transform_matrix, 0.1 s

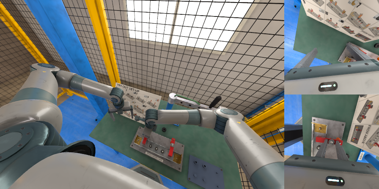R 388 97 954, 0 5 -100, 100 0 0, 35. L 406 308 1012, 0 0 -100, 52 -85 0, 128. Base. Camera 129 33 1668, 63 26 -73, 39 -92 0
right matrix: 0.003 1.000 0.000 0.388 0.999 -0.003 0.046 0.097 0.046 0.000 -0.999 0.954; gripper: 0.035
left matrix: 0.851 0.525 -0.001 0.406 0.525 -0.851 -0.003 0.308 -0.002 0.002 -1.000 1.012; gripper: 0.128
base: 0.000 0.000 0.000

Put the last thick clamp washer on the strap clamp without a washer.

right matrix: -0.032 0.999 0.005 0.388 0.998 0.032 0.049 0.096 0.049 0.006 -0.999 0.977; gripper: 0.036
left matrix: 0.851 0.525 -0.001 0.406 0.525 -0.851 -0.002 0.308 -0.002 0.001 -1.000 1.012
